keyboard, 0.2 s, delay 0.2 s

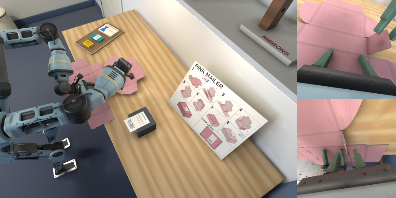R -220 857 614, -46 89 -4, 49 21 -84, 38. L -315 916 658, 71 59 39, 49 0 -87, 76. Base. Camera 1694, 0 84 54, 100 0 0

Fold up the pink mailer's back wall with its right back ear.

-
